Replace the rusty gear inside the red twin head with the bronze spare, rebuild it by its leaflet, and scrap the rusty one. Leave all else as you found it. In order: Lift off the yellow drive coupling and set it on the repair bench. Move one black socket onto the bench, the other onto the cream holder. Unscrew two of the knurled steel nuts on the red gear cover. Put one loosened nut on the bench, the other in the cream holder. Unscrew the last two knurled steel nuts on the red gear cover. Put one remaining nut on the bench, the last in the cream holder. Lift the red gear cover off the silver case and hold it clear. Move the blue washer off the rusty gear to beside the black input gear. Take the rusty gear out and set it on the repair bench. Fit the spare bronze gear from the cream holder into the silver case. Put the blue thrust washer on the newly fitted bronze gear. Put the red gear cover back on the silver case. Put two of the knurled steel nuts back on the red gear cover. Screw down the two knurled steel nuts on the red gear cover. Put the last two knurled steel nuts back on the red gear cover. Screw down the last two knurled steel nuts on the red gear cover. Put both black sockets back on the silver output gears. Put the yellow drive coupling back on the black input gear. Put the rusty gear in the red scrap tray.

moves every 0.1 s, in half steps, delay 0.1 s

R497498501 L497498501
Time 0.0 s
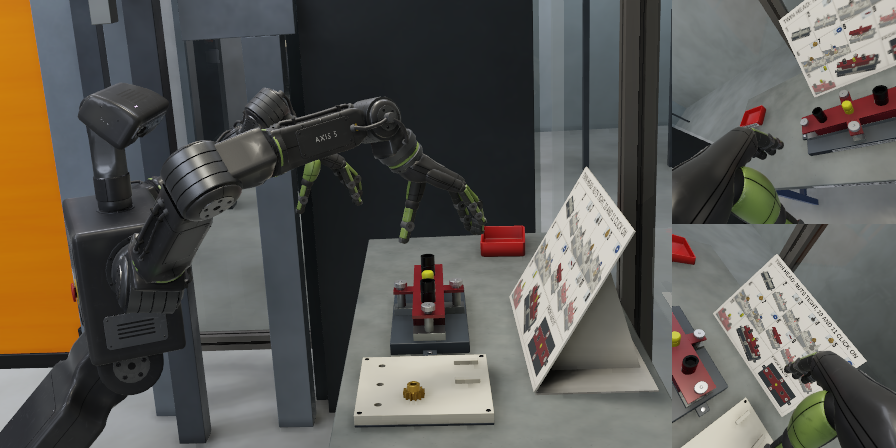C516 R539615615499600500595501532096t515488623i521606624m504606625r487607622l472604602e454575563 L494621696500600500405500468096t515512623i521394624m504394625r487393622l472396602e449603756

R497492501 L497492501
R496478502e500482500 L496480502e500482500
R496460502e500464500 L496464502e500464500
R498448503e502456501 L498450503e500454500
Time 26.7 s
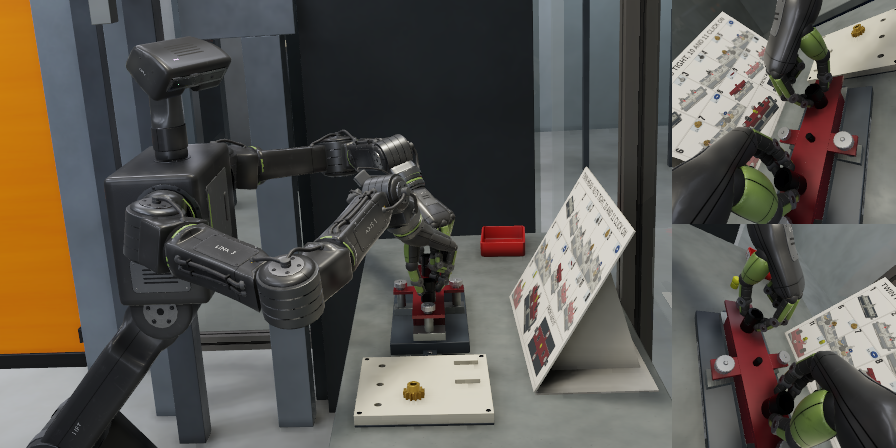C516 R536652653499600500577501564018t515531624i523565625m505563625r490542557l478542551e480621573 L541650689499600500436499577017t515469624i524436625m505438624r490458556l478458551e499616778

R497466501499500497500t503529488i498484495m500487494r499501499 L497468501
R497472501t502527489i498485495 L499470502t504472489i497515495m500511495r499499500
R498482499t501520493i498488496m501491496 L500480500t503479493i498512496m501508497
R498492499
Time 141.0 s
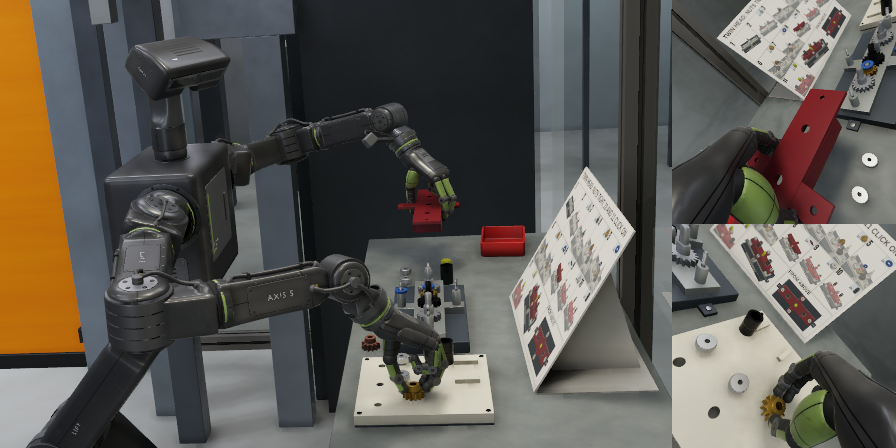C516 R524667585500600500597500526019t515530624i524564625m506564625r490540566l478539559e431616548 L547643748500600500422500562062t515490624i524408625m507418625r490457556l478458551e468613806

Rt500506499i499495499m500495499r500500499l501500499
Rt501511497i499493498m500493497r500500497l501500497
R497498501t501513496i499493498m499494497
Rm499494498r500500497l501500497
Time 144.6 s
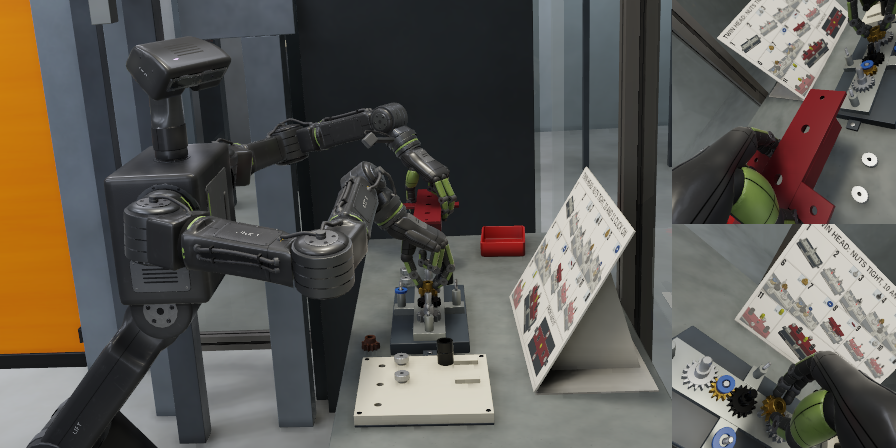C516 R537653662501600500600499491015t515532623i524562625m506562625r489542556l478542551e492617590 L547643748500600500422500562062t515490624i524408625m507418625r490457556l478458551e468613806

R497498498
R498502496500502500500
R499506497500504500500
R498508499500506500500
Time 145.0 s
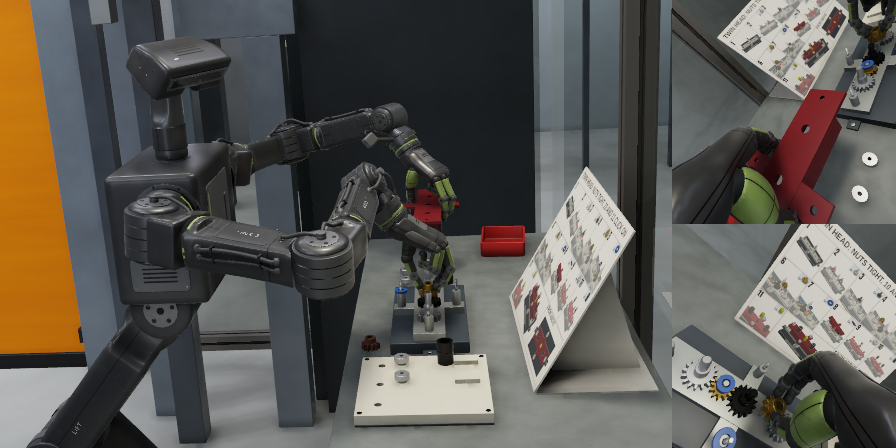C516 R537655662500600500599500490015t515532623i524562625m506562625r489542556l478542551e492617590 L547643748500600500422500562062t515490624i524408625m507418625r490457556l478458551e468613806

R498508499500506500500
R498510496500506500500
R498510496501506498500
R497508498501506498500
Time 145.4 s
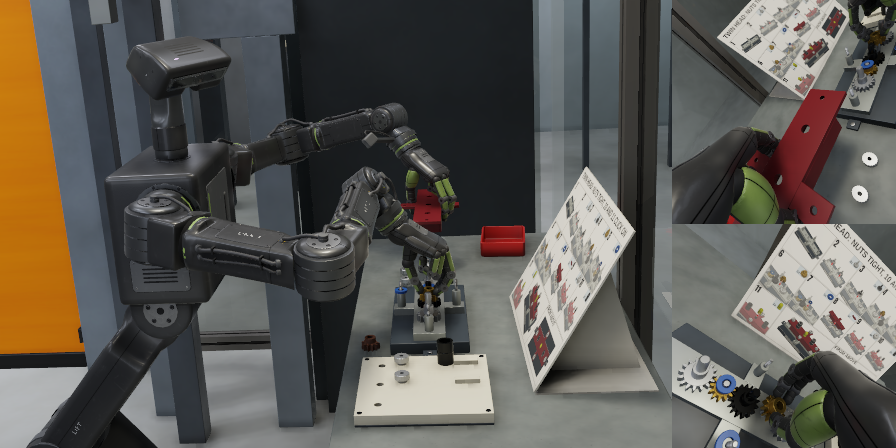C516 R537657662500600500599500486015t515532623i524562625m506562625r489542556l478542551e492618591 L547643749500600500422500562062t515490624i524408625m507418625r490457556l478458551e468613806

R497508498500504500500
R498508499500504500500
R498508499
R497508498
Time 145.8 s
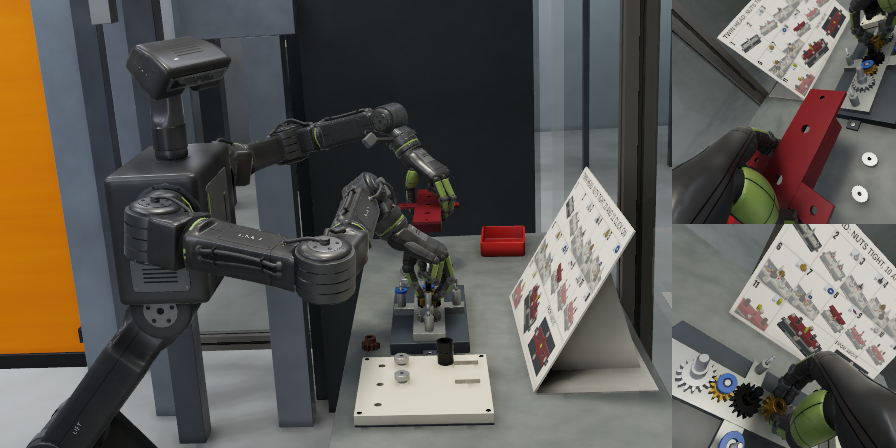C516 R537659662501600500598499482015t515532623i524562625m506562625r489542556l478542551e492620592 L547643748500600500422500562062t515490624i524408625m507418625r490457556l478458551e468613806

R497510498
R498512499
R498512499 Lt500464492
R497510498
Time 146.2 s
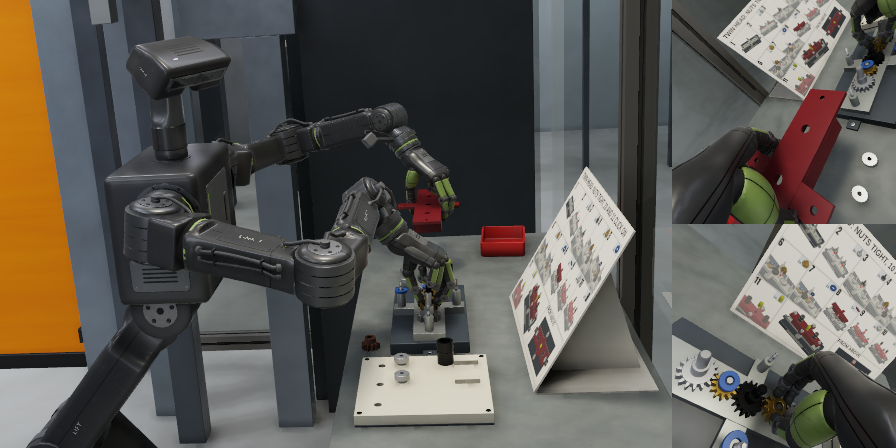C516 R537662662501600500598499482015t515531623i524562625m506562625r489542556l478542551e492621592 L547643748500600500422500562062t515490624i524408625m507418625r490457556l478458551e468613806

R497508498
hold
R497498498
hold
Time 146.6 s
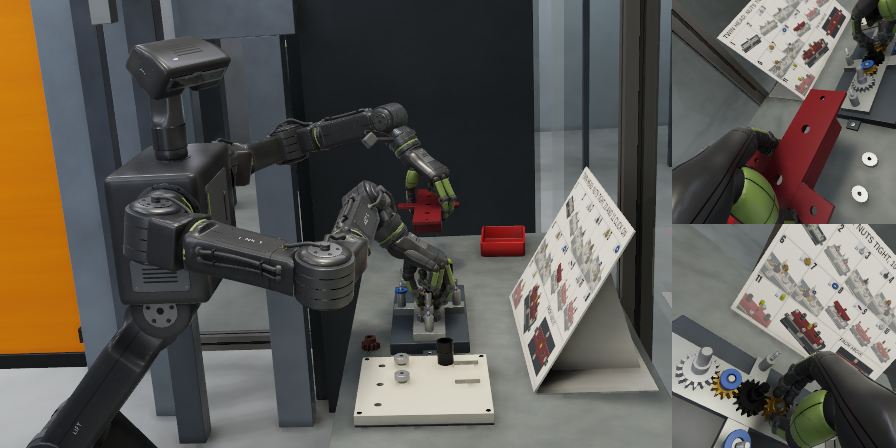C516 R537663662501600500598499482015t515531623i524562625m506562625r489542556l478542551e492622592 L547643748500600500422500562062t515490624i524408625m507418625r490457556l478458551e468613806

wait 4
Rr500501500
Rt501508498i499497499m500497498r500500501l500499501
Rt501501500i500502500m500502500r500498506l501499503
Rt500495501i500506500m501506500r500498505l501497506
Rt500493501i500506500m501506500r500498507l501499505
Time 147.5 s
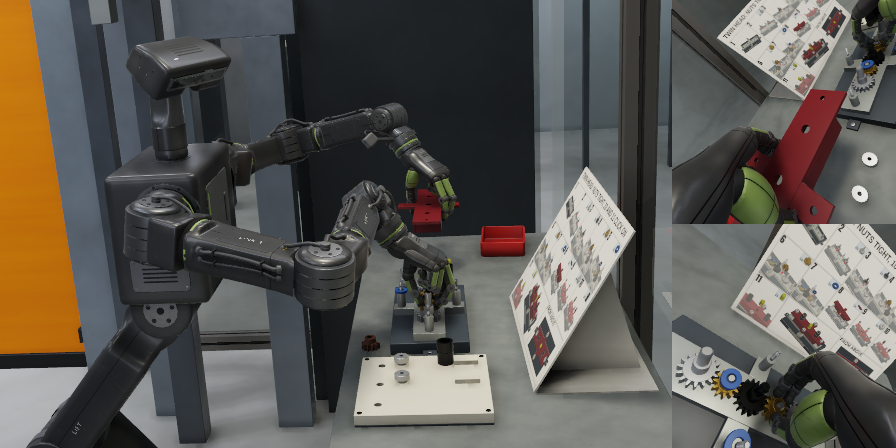C516 R537663662501600500598499482016t515531623i523562625m506562625r490542558l478541552e492622592 L547643748500600500422500562062t515490624i524408625m507418625r490457556l478458551e468613806

Ri500506501
Ri500502500r500500504l500500502
Rt500499500l500500502
R498494499
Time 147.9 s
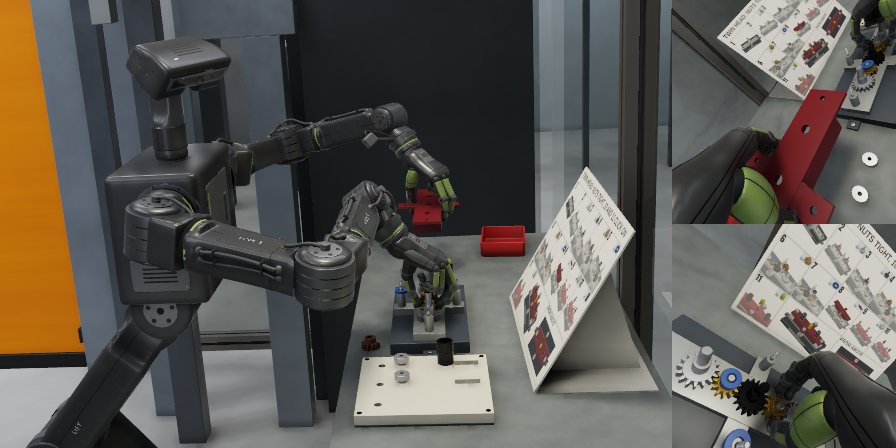C516 R537663662500600500598500482028t515525624i523569625m507568625r490540565l479539557e492622592 L547643748500600500422500562062t515490624i524408625m507418625r490457556l478458551e468613806

R498480499l501500502
R496464499500498500500
R488446507500494500500
R476436515500492500500t500497500i500503500m500503500
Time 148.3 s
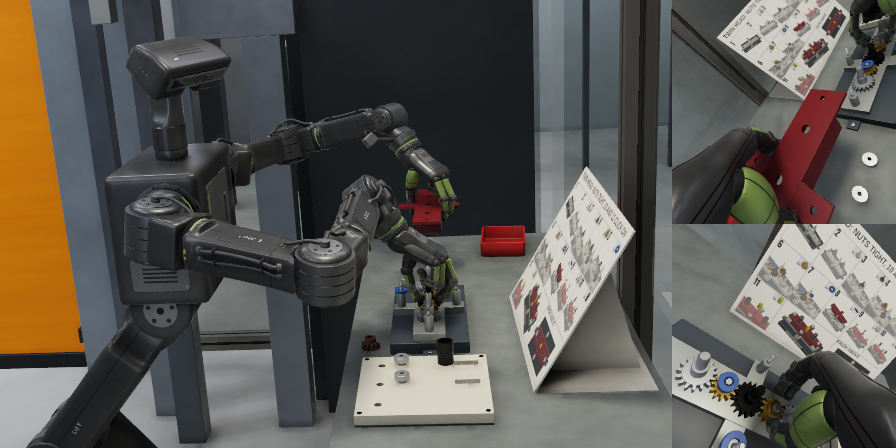C516 R537659662500600500599500483028t515525624i523568625m507568625r490540566l479539560e492620592 L547643748500600500422500562062t515490624i524408625m507418625r490457556l478458551e468613806

R459450530500494500500
R444478542499494502500e515474531
R450508536499494502500e511478524
R467530521500496500500e505494510
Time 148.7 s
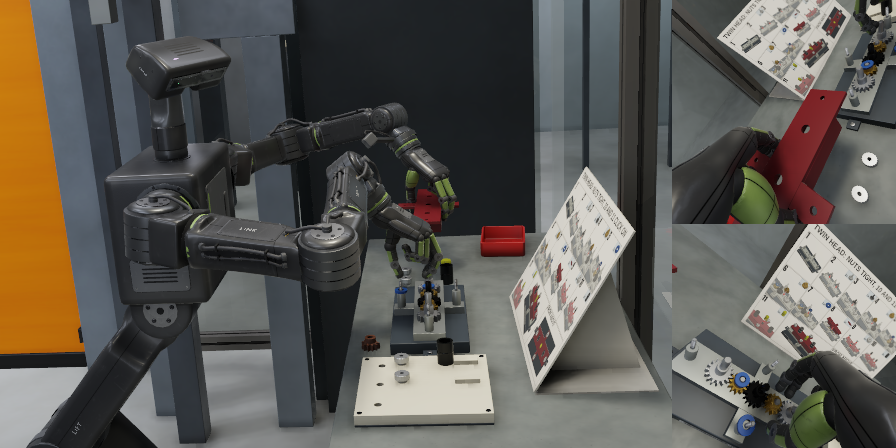C516 R529650668500600500599500488034t515522624i523571625m507571625r490540566l479539560e495615596 L547643748500600500422500562062t515490624i524408625m507418625r490457556l478458551e468613806

R483536508502496501500
R493532500
R497524498
R498518499
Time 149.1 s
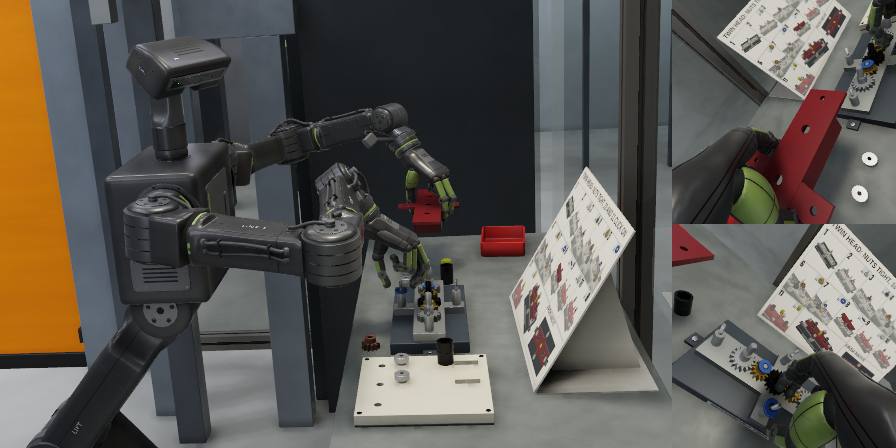C516 R525657672499600500600501491034t515522624i523571625m507571625r490540566l479539560e495616597 L547643748500600500422500562062t515490624i524408625m507418625r490457556l478458551e468613806

R498510499
hold
hold
Rt500505500i500497500m500496500
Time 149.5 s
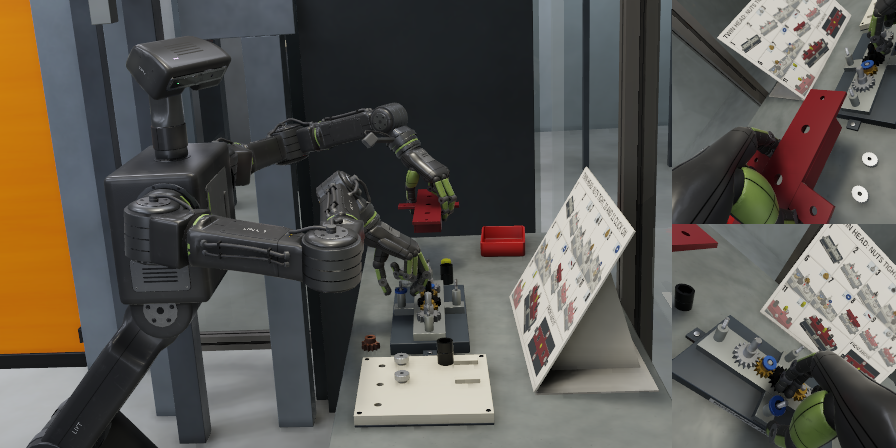C516 R525660672499600500600501491034t515522624i523571625m507571625r490540566l479539560e495617597 L547643748500600500422500562062t515490624i524408625m507418625r490457556l478458551e468613806

Ri500491500
Rt500505500i500494500m500496500
Rt500504500i500496500m500496500
Rt500504500i500498500m500496500
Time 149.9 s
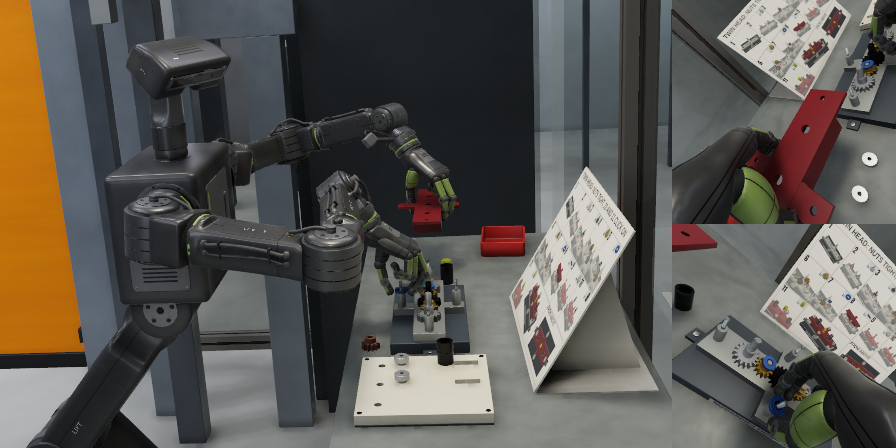C516 R525660672499600500600501491024t515527624i524565625m507567625r490540566l479539560e495617597 L547643748500600500422500562062t515490624i524408625m507418625r490457556l478458551e468613806

Rt500499500i500501500m500501500
Rt500504499i500498500m500499500r500500499l500500499
Rt501509498i499495499m499497499r500500497l500500497
Rt501511497m499494498
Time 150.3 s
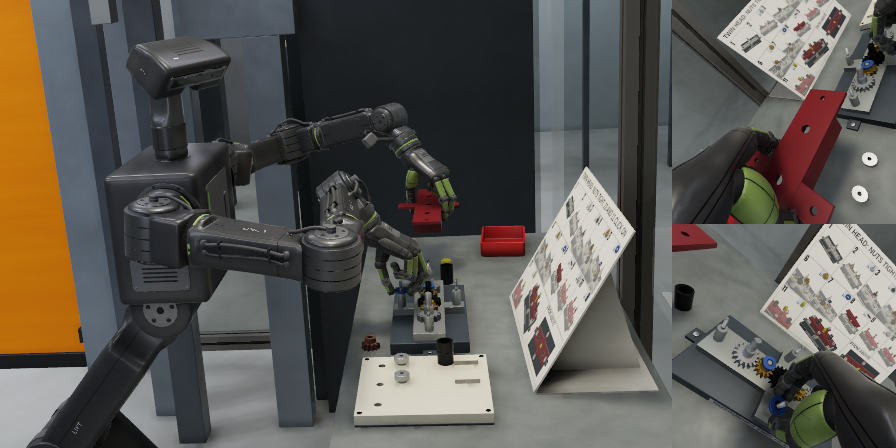C516 R525659672499600500600501491020t515530624i524564625m507565625r490540566l479539559e495617597 L547643748500600500422500562062t515490624i524408625m507418625r490457556l478458551e468613806

Ri499494499r500500497l501500497
Ri499493498r500500497l501501498
Ri499492498m500498500l501501498
Rt501508498r500500497l500500498
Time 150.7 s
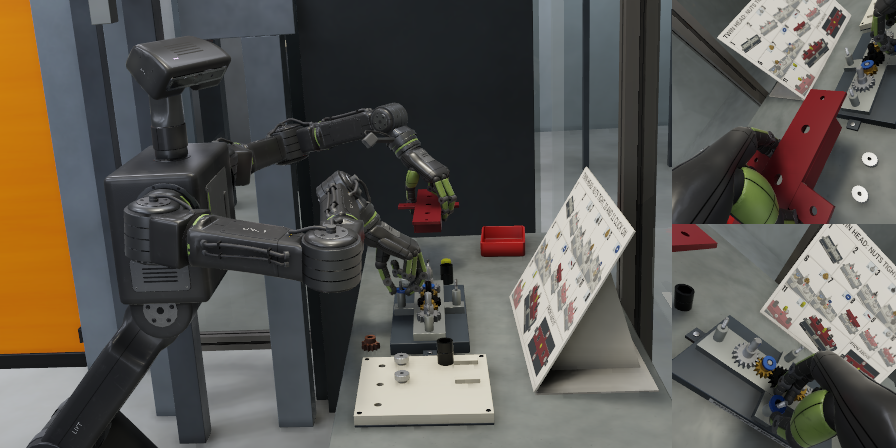C516 R525659672499600500600501491016t515532623i523564626m506562624r490540562l479540556e495617597 L547643748500600500422500562062t515490624i524408625m507418625r490457556l478458551e468613806

Rl500500498
Rm500498499r500501497l500500498
hold
Rt502509498r500501498l500501498
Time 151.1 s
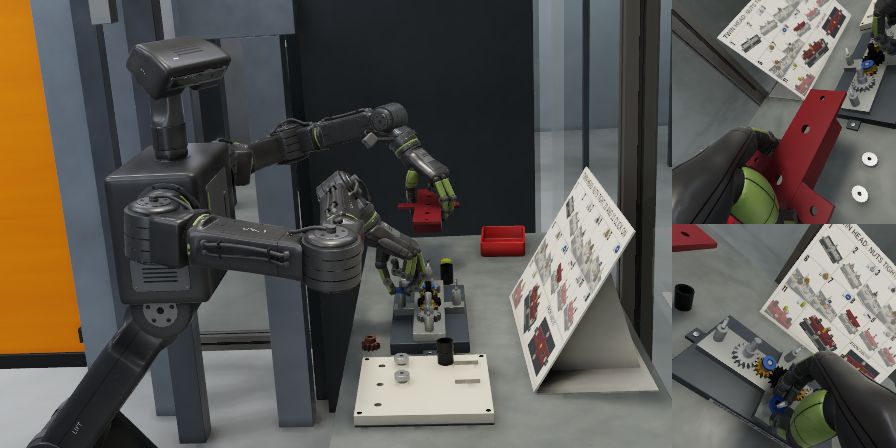C516 R525659672499600500600501491015t514532623i523563625m506561624r490541559l479540553e495617597 L547643748500600500422500562062t515490624i524408625m507418625r490457556l478458551e468613806

R497498498
R498498496r500501498
hold
hold
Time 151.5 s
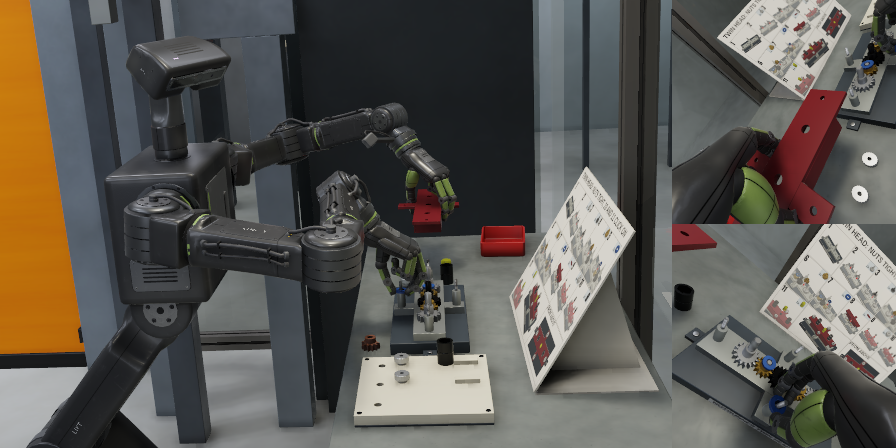C516 R525659671499600500600501491015t515532624i523563625m506561624r490542557l478541551e495617597 L547643748500600500422500562062t515490624i524408625m507418625r490457556l478458551e468613806

R497500498
hold
R497490498
R497472498
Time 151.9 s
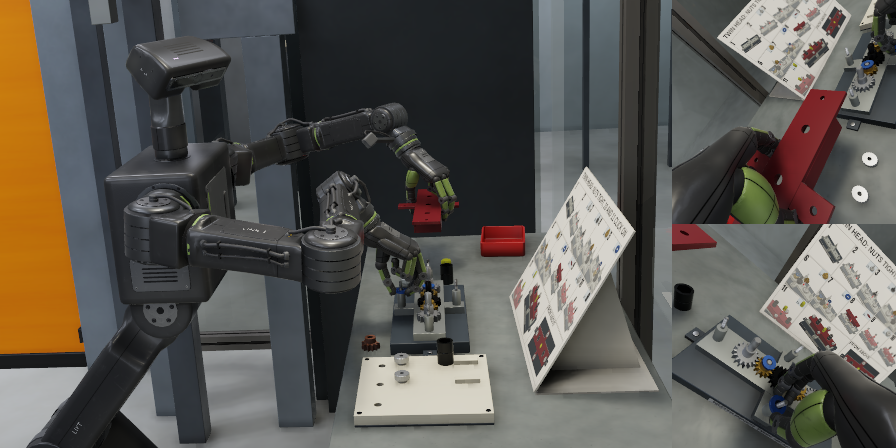C516 R525659671499600500600501491015t515532624i523563626m506561624r490542556l478541551e495617597 L547643748500600500422500562062t515490624i524408625m507418625r490457556l478458551e468613806

R501456496
R507452490
R521458478
R541476462
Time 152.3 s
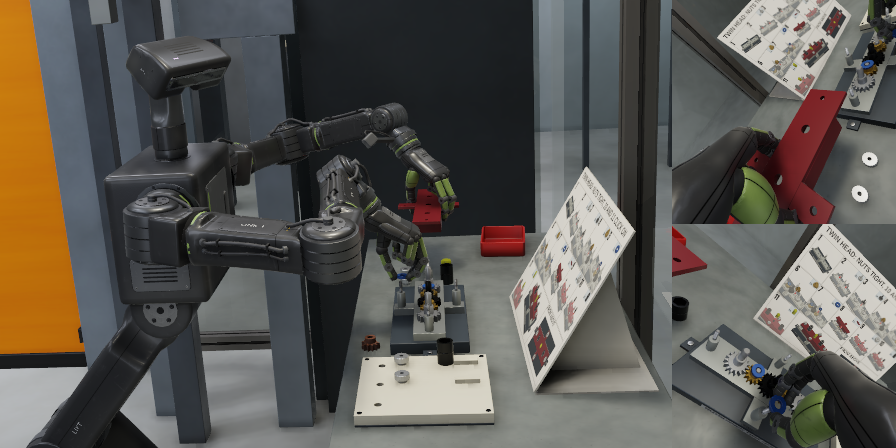C516 R526651670500600500600500491015t515532624i523563626m506561624r490542556l478541551e495614596 L547643749500600500422500562062t515490624i524408625m507418625r490457556l478458551e468613806

R550498456
R541520462499500497500e487506472
R526532474
R510534488
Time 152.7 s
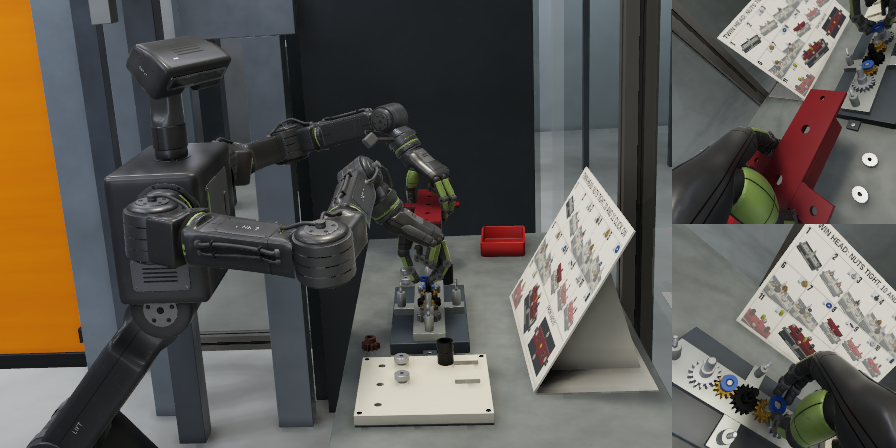C516 R537653662500600500600500491015t515532624i523563626m506561624r490542556l478541551e492614590 L547643748500600500422500562062t515490624i524408625m507418625r490457556l478458551e468613806

R499526497
R496510499
hold
hold
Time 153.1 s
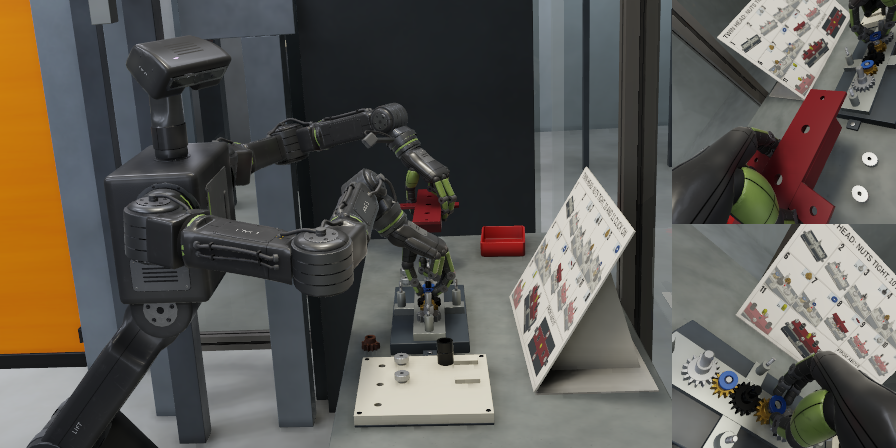C516 R537657662500600499600500491015t515532624i523563626m506561624r490542556l478541551e492616589 L547643749500600500422500562062t515490624i524408625m507418625r490457556l478458551e468613806

hold
R498500499
R497504498
R497508498
R498508496
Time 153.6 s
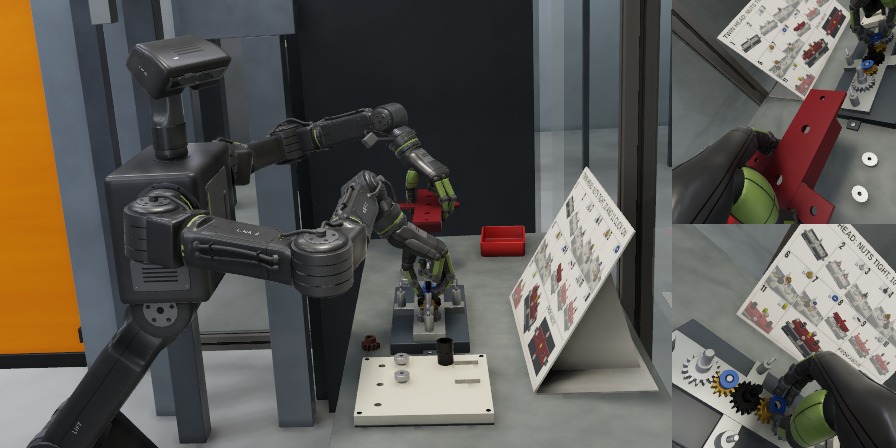C516 R537658662500600500600500491015t515532624i523563626m506561624r490542556l478541551e492616589 L547643748500600500422500562062t515490624i524408625m507418625r490457556l478458551e468613806

R499508497
R498508499
R497508498
R497506498
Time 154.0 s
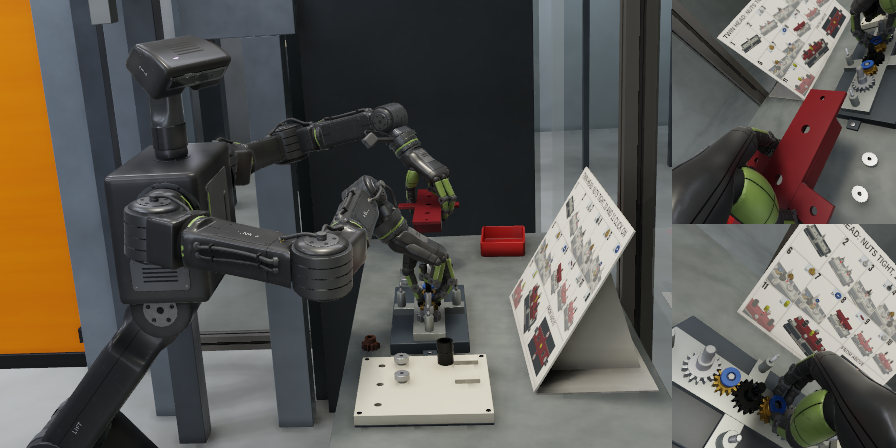C516 R537660662500600500600500491015t515532624i523563626m506561624r490542556l478541551e491618589 L547643748500600500422500562062t515490624i524408625m507418625r490457556l478458551e468613806

R497506498
hold
hold
Rt502507498m500499500r500501499l500501500
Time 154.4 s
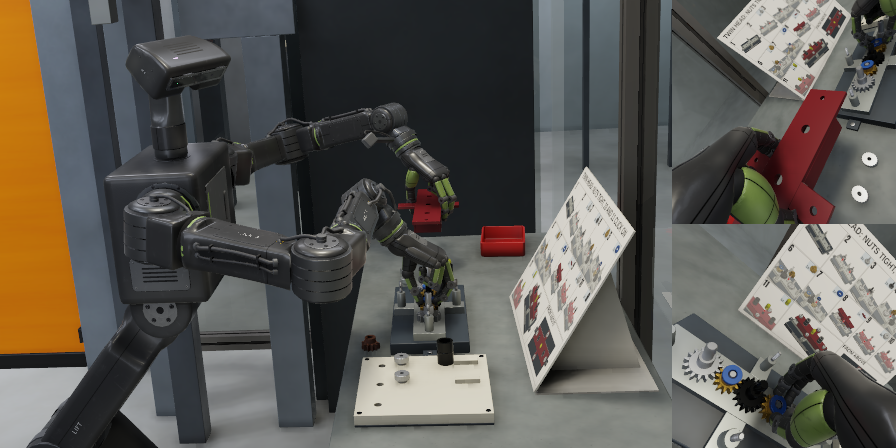C516 R537661661500600500600499491015t515532624i523563625m506561624r490542556l478541551e491618589 L547643748500600500422500562062t515490624i524408625m507418625r490457556l478458551e468613806

Rt501503499i500498499r500501500
Rt500499500i500501500m500501500r500499500l500499500
Rt500497500i500503500m500503500r500499500l500499500
Rt500495500i500505500m500505500
Rt500493500i500507500m500507501r500498502l501499502
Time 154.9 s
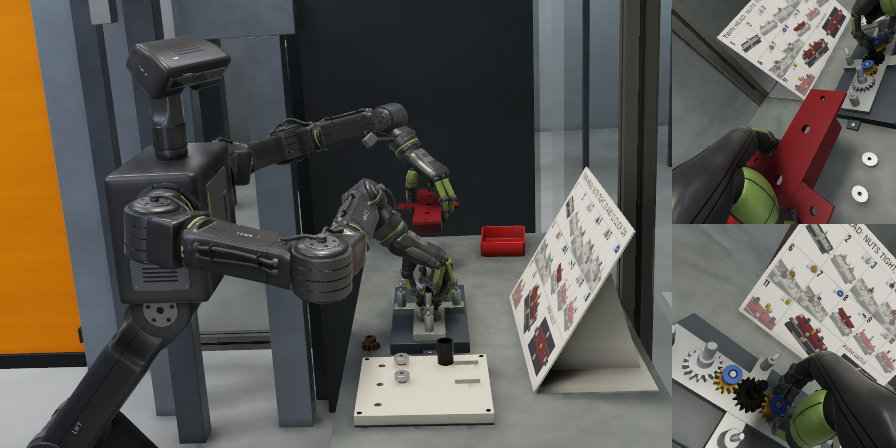C516 R537661661500600500600500491020t514529624i524565625m506563624r490542556l478541551e491618589 L547643748500600500422500562062t515490624i524408625m507418625r490457556l478458551e468613806

Ri500505500r500499506l501499505
Ri500502500m500504501r500499505
R498496499
R498488499500498500500r500500502l500500502
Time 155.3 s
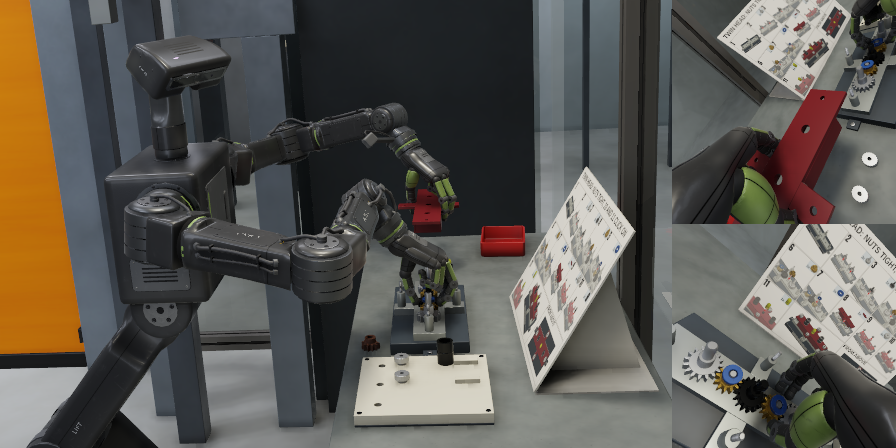C516 R537662661500600500600500491032t514523624i524571625m506569625r490540561l479540556e491619589 L547643748500600500422500562062t515490624i524408625m507418625r490457556l478458551e468613806

R497480498r500500502
R498472496500496500500r500500502l500500502
R498466496500494500500r500500502
R496458495500494500500r500500502l500500502
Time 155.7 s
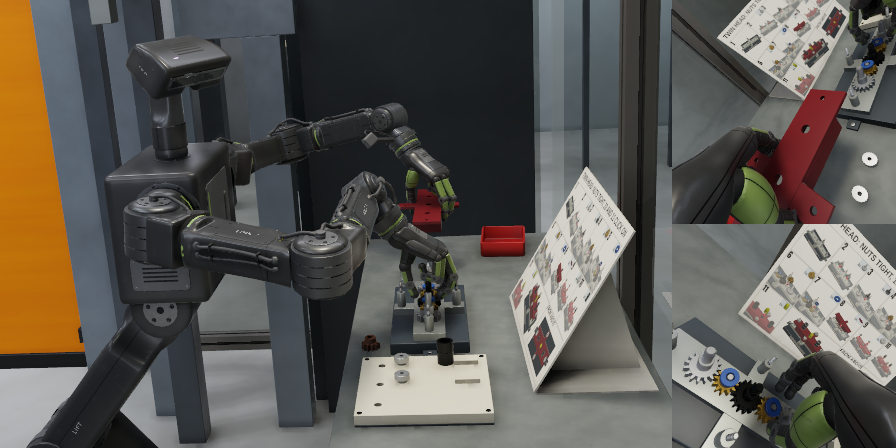C516 R537657661500600499600500493032t514523624i524571625m506570625r490540564l478540558e491617589 L547643748500600500422500562062t515490624i524408625m507418625r490457556l478458551e468613806

R495452490500492500500m500501500r500500502 L498494496
R489454476500490500500 L496494481
R485462461500490500500e477478459 L493494460
R481476449502490501500l501499500 L491494437
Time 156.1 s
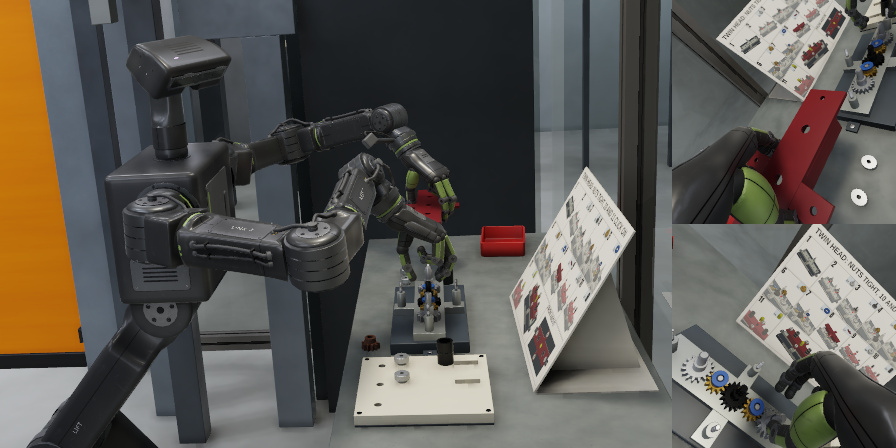C516 R536648658500600499600500500033t514523624i524571625m506571625r490540566l478540559e490612586 L546643746500600500422500562062t515490624i524408625m507418625r490457556l478458551e469613806

R480488444502490501500 L490492420
R480496444500490500500 L488492406501498498500
R480500444500492500500 L486494400
R478498445500492500500 L486494400
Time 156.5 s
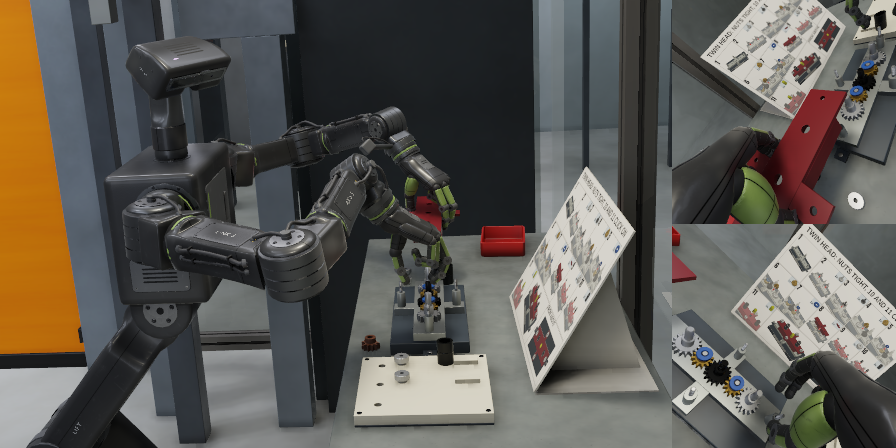C516 R532646646500600500600500507033t514523624i524571625m506571625r490540566l479539559e482611574 L545643728500600500421500562062t515490624i524408625m507418625r490457556l478458551e477614801

R478498445500492500500 L487492399e560496448
R480498444500492500500 L487492399500498500500e561494444
R480498444500492500500e443498456 L489492400e559496438
R477498444500490500500e443498460 L488496401e557498432
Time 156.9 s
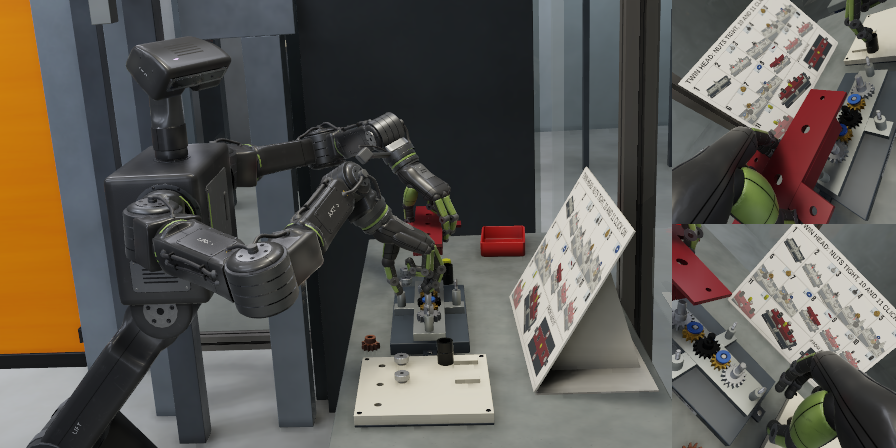C516 R528646634500600500599500513033t514523624i524571625m506571625r490540566l479539559e471612564 L542643706500600501421499561062t515490624i524408625m507418625r490457556l478458551e490614790

R478494445500492500500e441500462 L488490401
R480502446500492500500e443502467 L485496402501498498500
R482504447500492500500 L487494403
R482514455500492500500 L489504414
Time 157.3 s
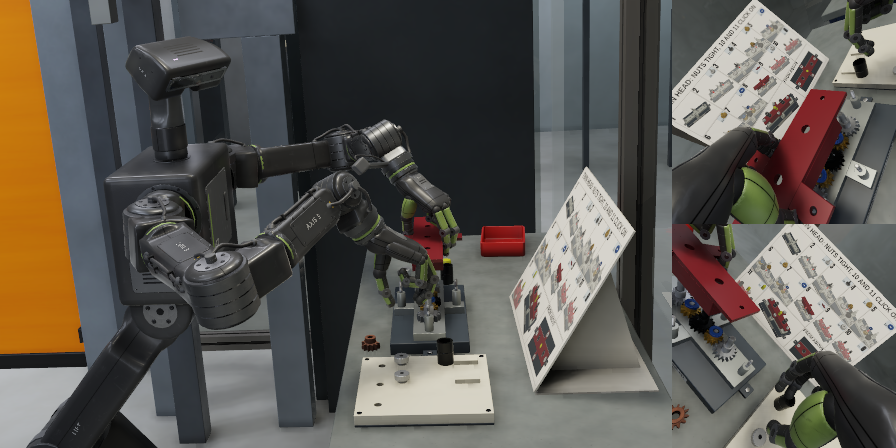C516 R524646622500600500598500520033t514523624i524571625m506571625r490540566l479539559e458612556 L540642684500600501420499560062t515490624i524408625m507418625r490457556l478458551e502613773

R486522467500492500500 L491516430
R490526482500494500500 L494534458
R494526494 L495548485
R497522501500498500500 L497546501
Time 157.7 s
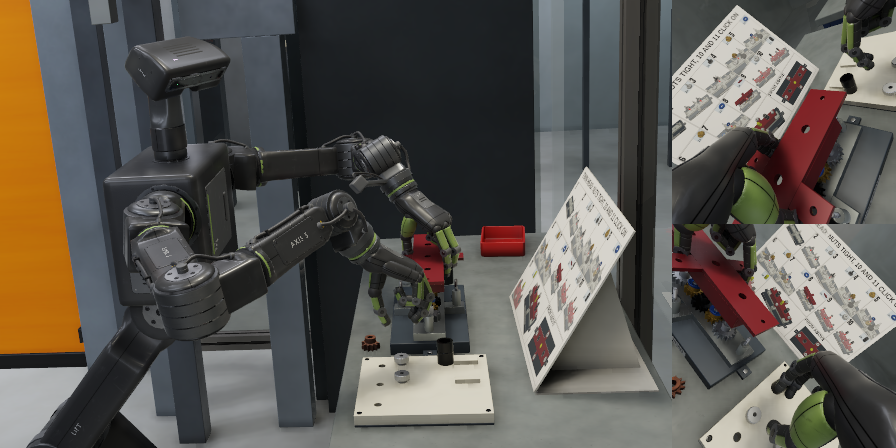C516 R521652615500600500597500525033t514523624i524571625m506571625r490540566l479539559e448613552 L539648670500600502420499560062t515490624i524408625m507418625r490457556l478458551e508614760

R498516503 L498534503
L496518502
R497500501
hold
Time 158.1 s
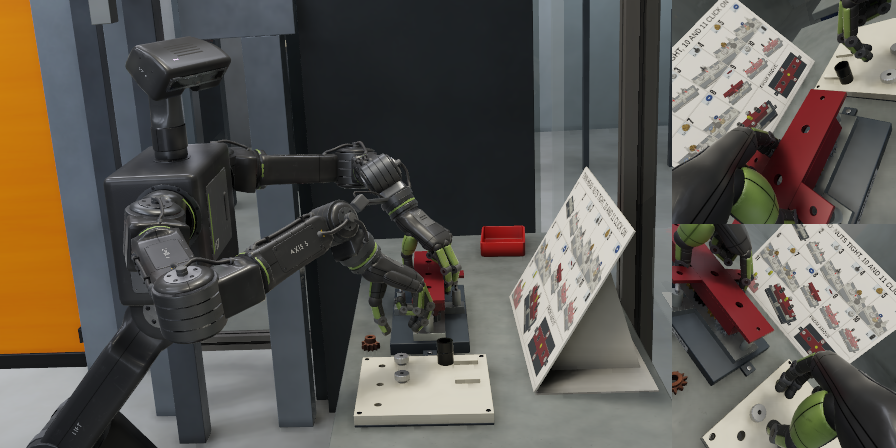C516 R521655615500600501597500526033t514523624i524571625m506571625r490540566l479539559e447615551 L539656670500600501420499560062t515490624i524408625m507418625r490457556l478458551e507620760

hold
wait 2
R499496504 L499494504
R498496506
R498496506 L499496504
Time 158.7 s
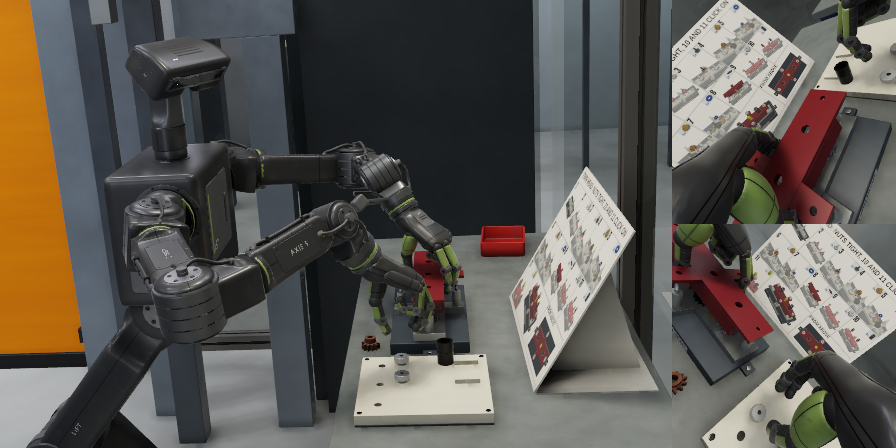C516 R521655615500600501597500525033t514523624i524571625m506571625r490540566l479539559e447615551 L539656670500600501420500560062t515490624i524408625m507418625r490457556l478458551e507620760

L498496503
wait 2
L498496503
L496500502
L496504502497498501500
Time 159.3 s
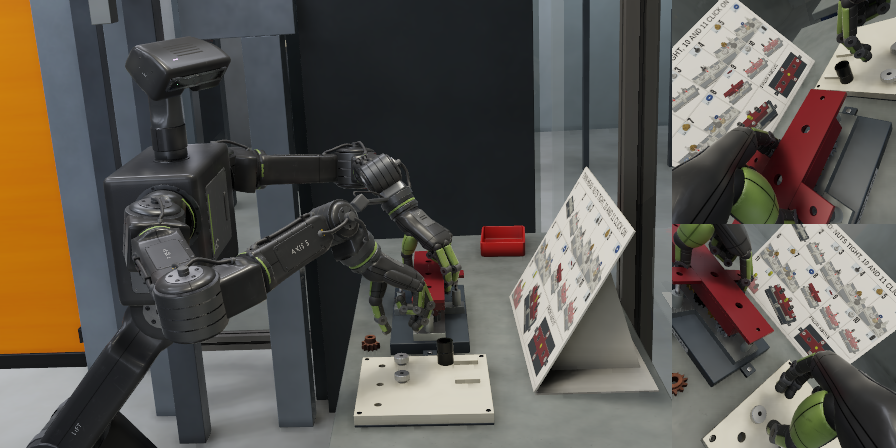C516 R521655616500600501597500526033t514523624i524571625m506571625r490540566l479539559e448615551 L539656671500600501420500560062t515490624i524408625m507418625r490457556l478458551e507620761

L496506502
L498506503
L499508502
L499508502
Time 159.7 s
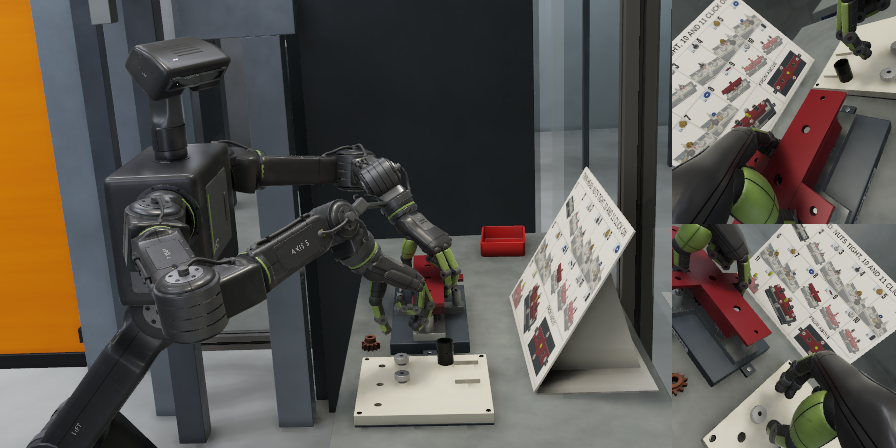C516 R521655616500600501597500525033t514523624i524571625m506571625r490540566l479539559e448615551 L538658671500600500419500559062t515490624i524408625m507418625r490457556l478458551e507621761

L498506503
L498506503e500498500
L498506503
L499506502
